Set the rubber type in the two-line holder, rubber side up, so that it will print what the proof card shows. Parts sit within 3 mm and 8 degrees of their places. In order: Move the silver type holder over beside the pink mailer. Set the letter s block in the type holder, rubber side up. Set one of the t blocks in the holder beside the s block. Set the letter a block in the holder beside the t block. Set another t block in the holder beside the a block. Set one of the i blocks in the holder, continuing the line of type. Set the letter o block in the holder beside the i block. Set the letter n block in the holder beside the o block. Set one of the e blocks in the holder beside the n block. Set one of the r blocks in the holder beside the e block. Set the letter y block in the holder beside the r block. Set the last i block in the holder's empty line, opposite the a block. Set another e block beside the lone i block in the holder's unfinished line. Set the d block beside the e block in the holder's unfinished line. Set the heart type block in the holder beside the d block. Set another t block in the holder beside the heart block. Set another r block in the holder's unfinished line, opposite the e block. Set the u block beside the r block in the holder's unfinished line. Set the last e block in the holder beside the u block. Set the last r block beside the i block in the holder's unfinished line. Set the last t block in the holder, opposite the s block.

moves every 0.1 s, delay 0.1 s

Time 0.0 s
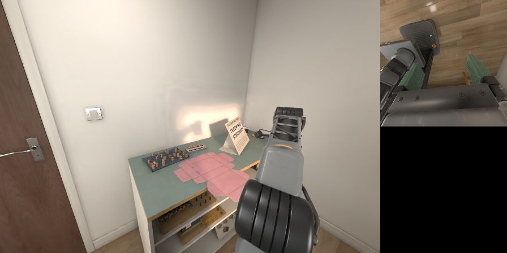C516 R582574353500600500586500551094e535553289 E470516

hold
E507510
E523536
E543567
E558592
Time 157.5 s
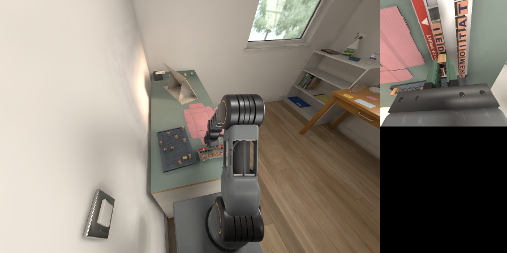C546 R533673368500600500522500402014e535556317 E489546

R500509500
R500508500
R500507500
R500507500
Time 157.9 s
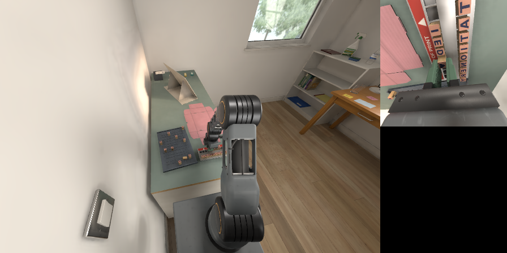C546 R533677368500600500522500402014e535558319 E489546

R500508500
R500508499
R500505499
hold
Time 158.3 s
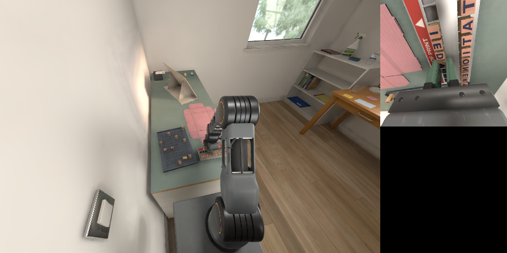C546 R533679368500600501522501402014e535559321 E489546

hold
R500500500500500500500
hold
hold
hold
R500500500500500500510
R500500500500500500507
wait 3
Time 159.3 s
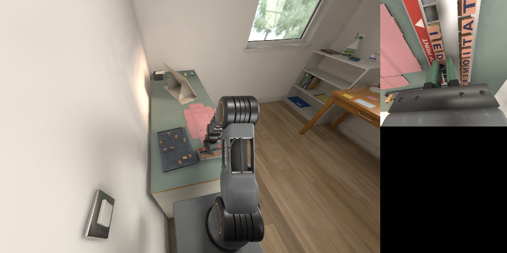C546 R533679368500600501522501402019e535559321 E489546

hold
R500497500
R500488500499500500500
R497483499
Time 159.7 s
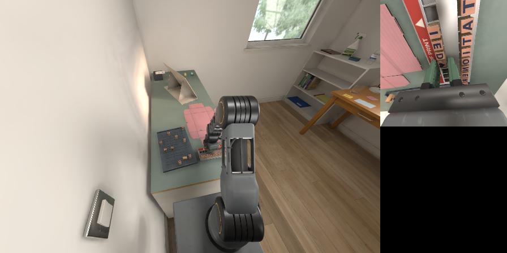C546 R533678368500600500522500402021e535559320 E489546

R491485496
R480490492500499500500
R464494487500497500500
R452498483500496500500
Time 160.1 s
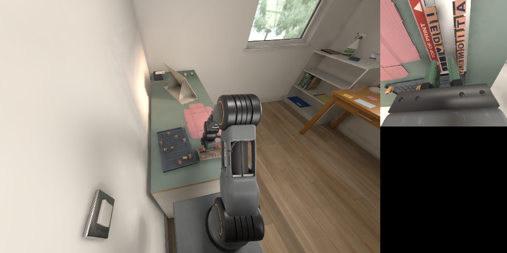C546 R524672364500600500524500403021e530555315 E489546

R448502482500496500500
R453506484500496500500
R467509488
R482508493500498501500
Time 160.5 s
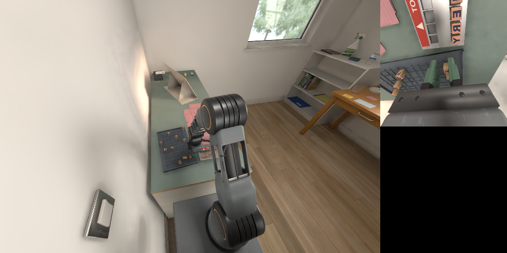C546 R505674357501600500529500404021e520555313 E489546

R493504498
hold
R500500500
hold
R500502500
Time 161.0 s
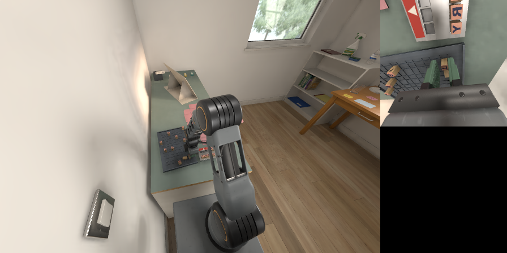C546 R503675357500600500530500405021e519555313 E489546

R501507500
R501511500
R501511501
R500508501500500500488
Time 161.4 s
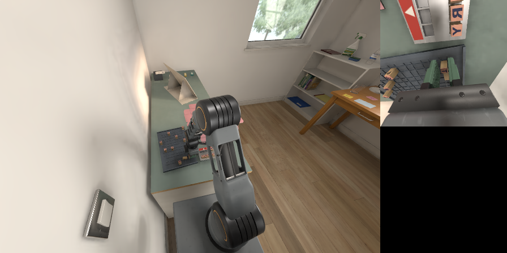C546 R503679357500600500530500405021e518557315 E489546

hold
hold
hold
hold
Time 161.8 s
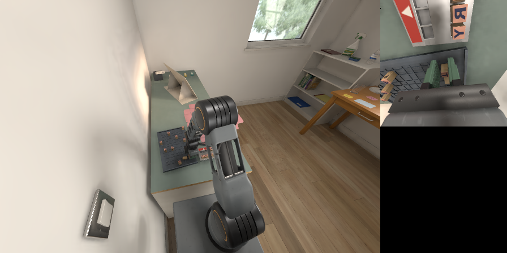C546 R503680357500600500530500405015e518558316 E489546

hold
R500498500
R500492500
R501486500
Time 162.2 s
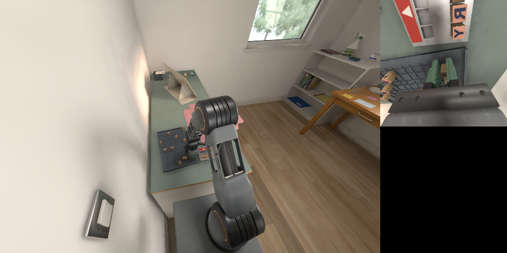C546 R503680357500600500530500405014e519557315 E489546

R501479500
R500477500500498500500
R501484500499493500500
R504491502499486500500
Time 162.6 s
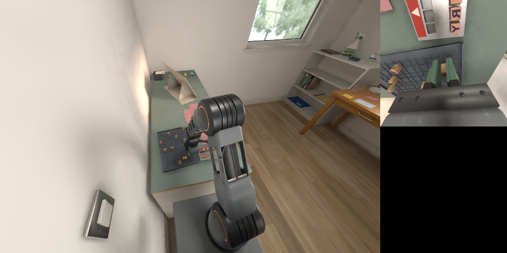C546 R503672357500600501531501405014e520553311 E489546

R508493504500475500500
R510494504500465500500
R512497505500456499500
R514499506501451499500
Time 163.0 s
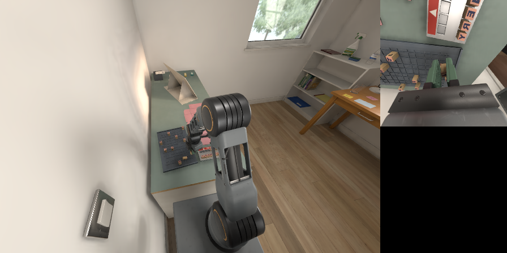C546 R506668358500600500563500422014e522552309 E489546

R515500506500449500500
R515500505500449500500
R514500506500449500500
R514500506500449500500
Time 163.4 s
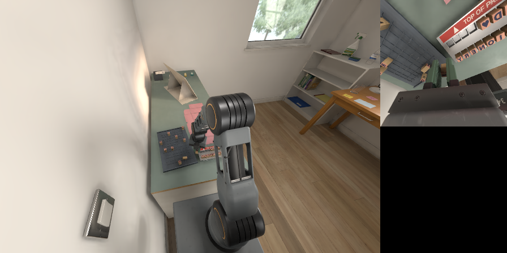C546 R512668361500600500599500486014e525552310 E489546

R514500506500449499500
R514500505500449499500
R514501505500449500500
R514502506500450500500
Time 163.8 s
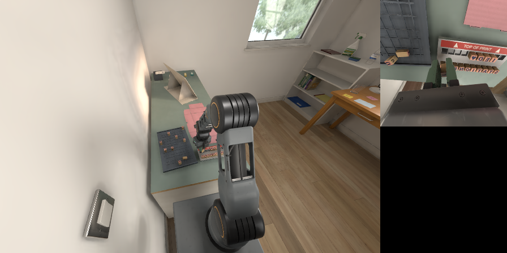C546 R519668363500600500574500567014e529553312 E489546

R514503506500450500500
R514505505500451500500
R512506505501457500500
R509505504501465499500
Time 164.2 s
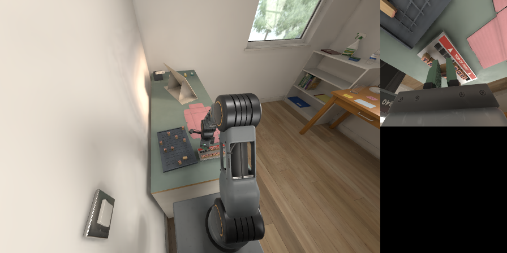C546 R525670366500600500518501598014e531554314 E489546

R507504502500476499500
R504502501500486500500
R501501501
R500500500500499500500
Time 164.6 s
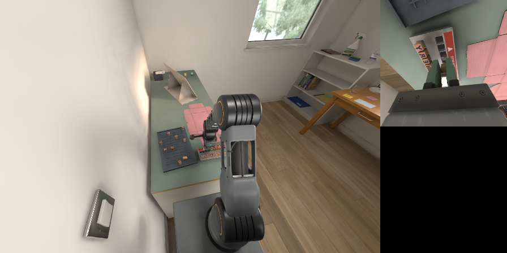C546 R528671367500600500480500598014e532555315 E489546

R500500500
hold
R500498500
R500494500
R500486500
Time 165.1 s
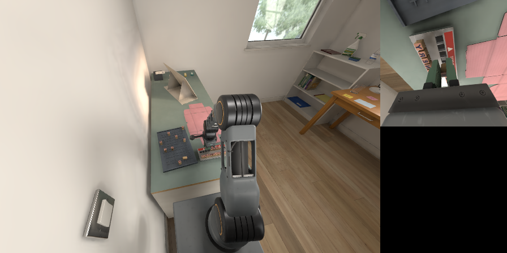C546 R528671367500600500479500598014e532554315 E489546

R500476500
R500469500
R500466500
R500469500
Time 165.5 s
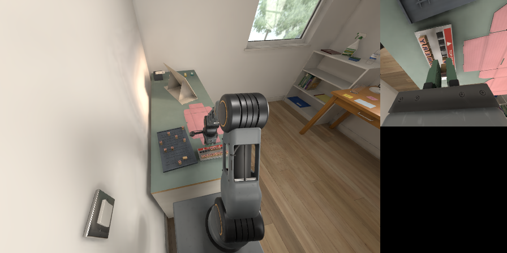C546 R528660367500600500479500598014e533549307 E489546

R500478500
R500488500
hold
hold
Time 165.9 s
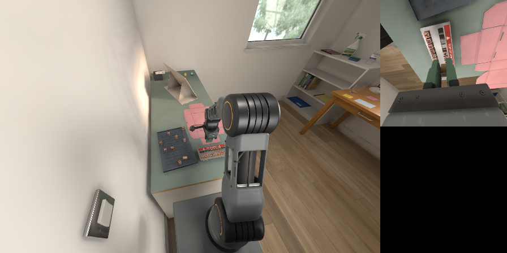C546 R528652367500600500479500598014e533547303 E489546

hold
R500503500
R500508500
R500519500
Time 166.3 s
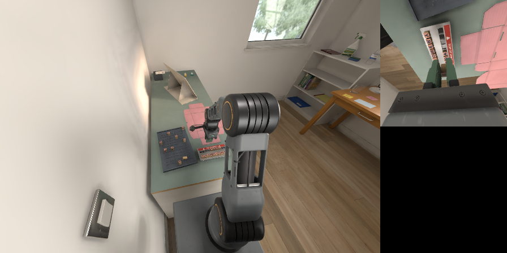C546 R528653367500600500479500598014e533547304 E489546

R500529499
R501535499
R501535499
R501527499
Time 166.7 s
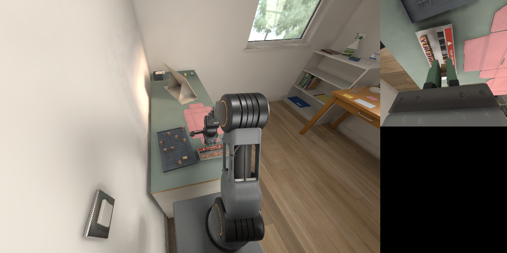C546 R528667367500600500479500598014e533553313 E489546

R500517499
hold
R500502500500499500500
hold
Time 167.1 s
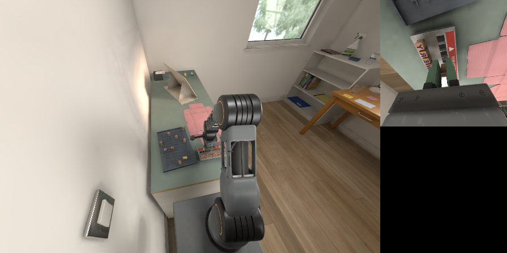C546 R528672366500600500478500598014e532555315 E489546

hold
R500495500
R500488500
R500478500
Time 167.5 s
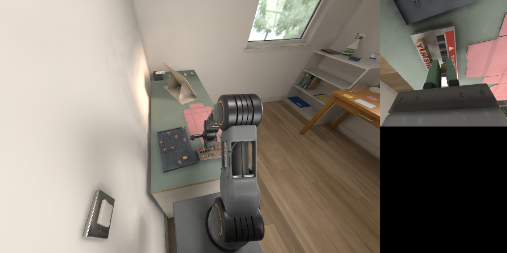C546 R528670366500600500478500598014e532554315 E489546

R500470500
R500466500
R500468500
R500476500
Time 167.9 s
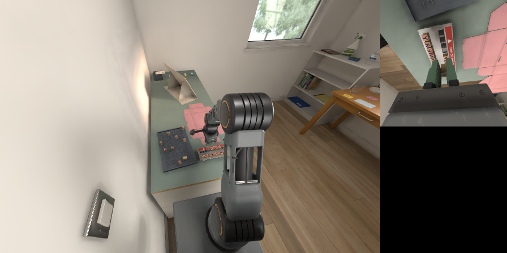C546 R528656366500600500478500598014e533548305 E489546

R500485500
R500493500
hold
hold
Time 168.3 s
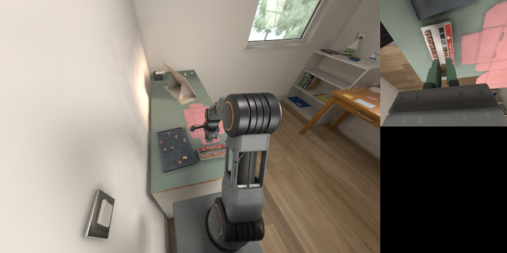C546 R528651366500600500478500598014e533546303 E489546

hold
R500504500
R500509500
R500518500
R500528500
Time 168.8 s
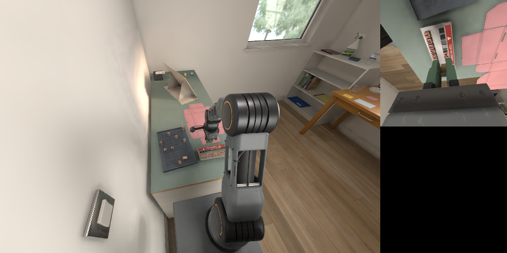C546 R528656366500600500478500598014e533548306 E489546

R500535500
R500536500
R500527500
R500516500
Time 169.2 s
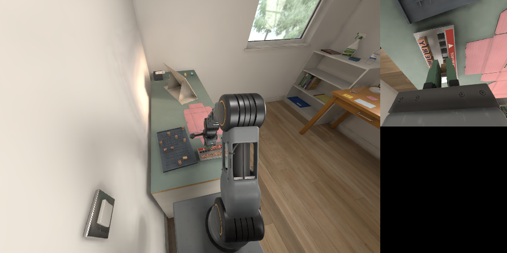C546 R528669366500600500478500598014e533553313 E489546

R500507500
hold
hold
hold
R500495500
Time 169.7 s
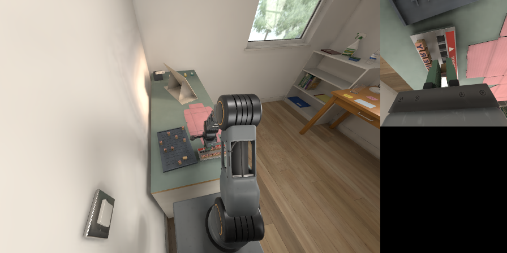C546 R528672366500600500478500598014e532555315 E489546

R500488500
R500478500
R500470500
R500467500
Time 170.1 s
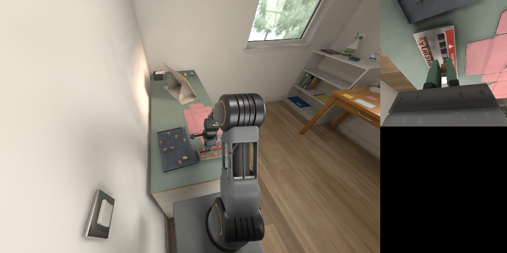C546 R528666366500600500478500598014e533552312 E489546

R500468500
R500475500
R500485500
R500494500
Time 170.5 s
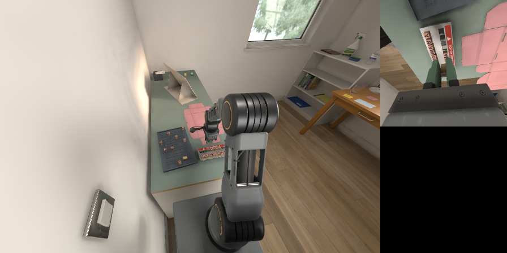C546 R528652366500600500478500598014e533547303 E489546

R500498500
hold
hold
R500505500
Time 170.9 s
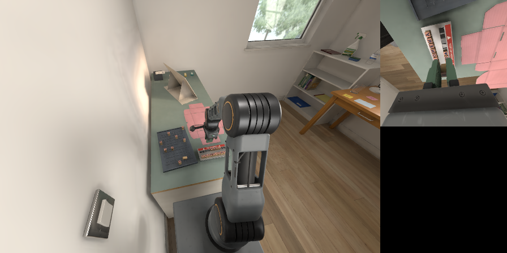C546 R528651366500600500478500598014e533546303 E489546

R500512500
R500522500
R500530500
R500534501
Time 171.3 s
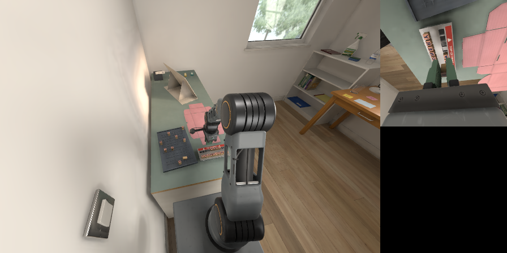C546 R528660366500600500478500598014e533550308 E489546

R500532501
R500524500
R500515499
R500507500
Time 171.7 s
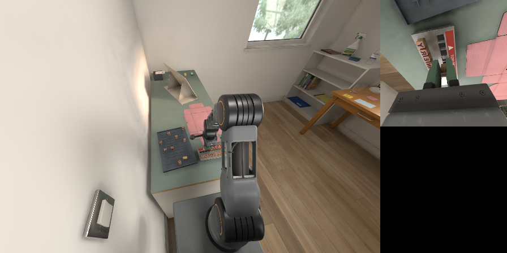C546 R528671366500600500478500598014e532554314 E489546

hold
hold
hold
R501504500
R501510500
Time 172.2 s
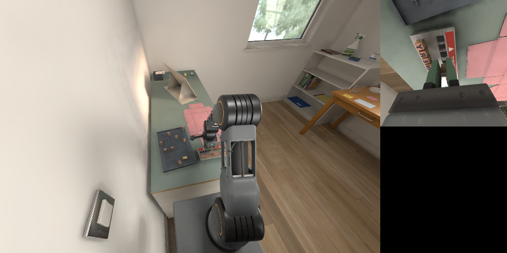C546 R528672367500600500478500598014e532555316 E489546

R500512500
R500511500
R500508500
R500508500
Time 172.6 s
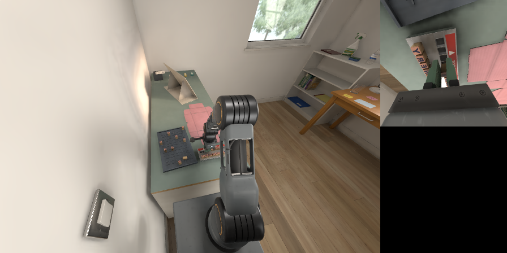C546 R528677367500600500478500598014e532558319 E489546

R500508500
R500508499
hold
hold
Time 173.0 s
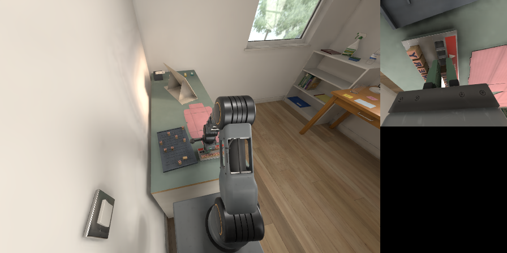C546 R528680367500600500478500598014e532559320 E489546

hold
R500500499500500500510
R500500499500500500507
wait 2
R500500500
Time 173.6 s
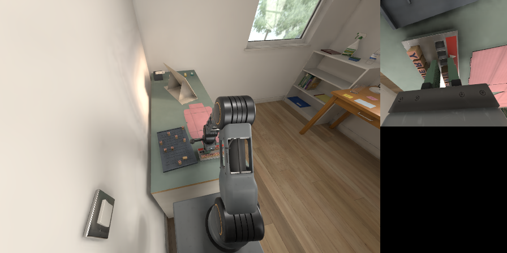C546 R528680367500600500478500598021e532559320 E489546

hold
R500495501
R500485500
R496482500
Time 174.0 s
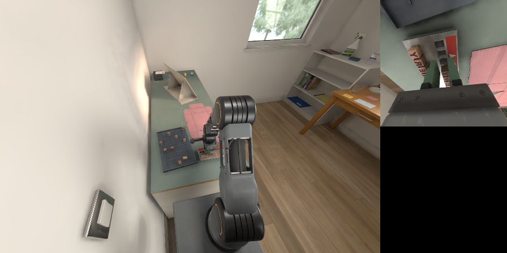C546 R528678367500600500478500598021e532559320 E489546

R489487501
R475492502
R460493503500498500500
R446495503
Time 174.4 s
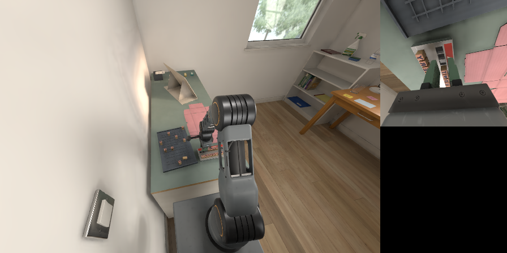C546 R520673367500600500478500597021e529556316 E489546

R436498504500498500500
R432501504499497501500
R430503504499497501500
R433505505500497501500
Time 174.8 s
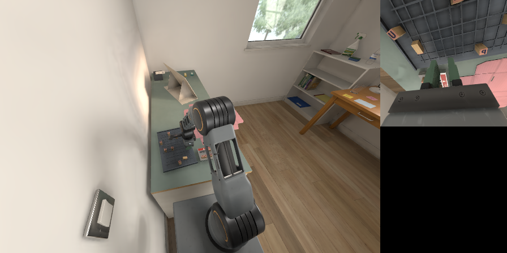C546 R489672368500600500473500596021e513561317 E489546

R440507504
R454507503500498500500
R469506502
R483504501
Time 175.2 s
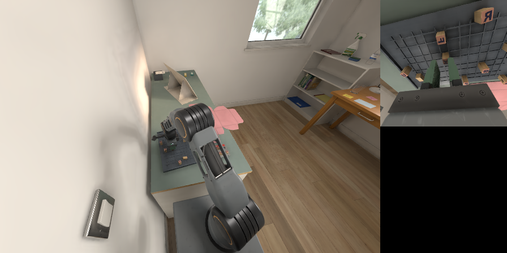C546 R469675369501600500470500596021e504567318 E489546

hold
hold
hold
hold
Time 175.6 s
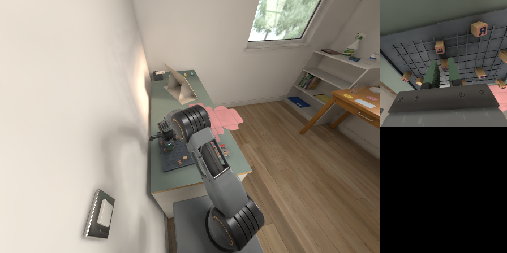C546 R467675369500600500470500596021e501569318 E489546

R500506500
R500511500
R500512500
R501509500500500501488
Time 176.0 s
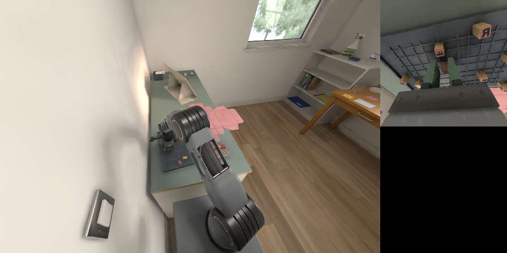C546 R467679369500600500470500596021e501571319 E489546

R501505500
hold
R500500500
hold
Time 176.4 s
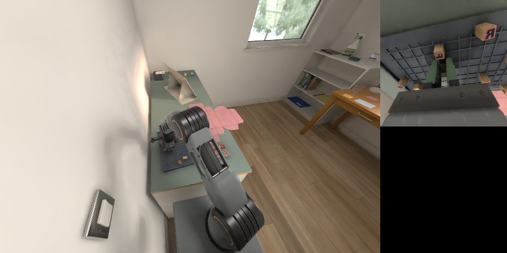C546 R467680370499600500470500596014e501571320 E489546

hold
R500499500
R500494500
R500488500
R500480500
R501476500
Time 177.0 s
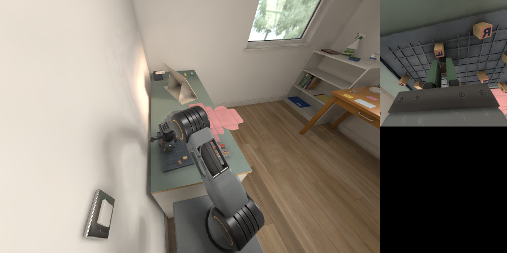C546 R467678370499600500470500596014e501570319 E489546

R507481500
R515489499
R529493498500501499500
R543493497500502499500
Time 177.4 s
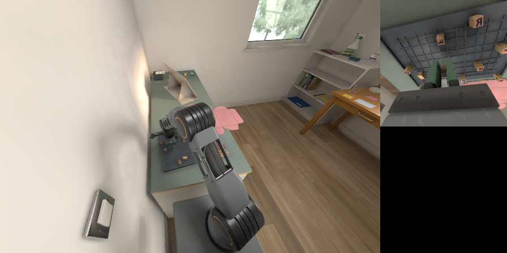C546 R470670369499600500471500596014e505564316 E489546

R555496496500503500500
R562499495500503500500
R565501495500503500500
R565503495500503499500
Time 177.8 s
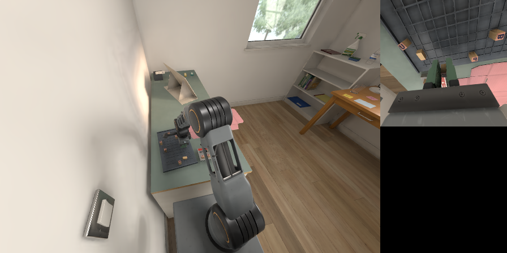C546 R496668368499600500475500597014e519556314 E489546

R559505496500502499500
R549507496500502499500
R534506497
R521504499
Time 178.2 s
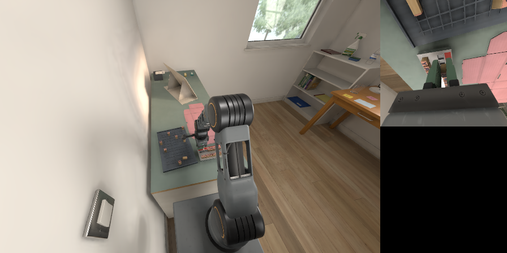C546 R520671366500600500478500598014e529554315 E489546

R510503500
R503501500
hold
hold
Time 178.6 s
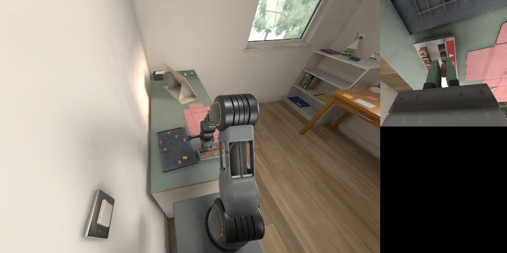C546 R524671366500600500478500598014e530555315 E489546

R499506500
R500511499
R500512499
R500511500
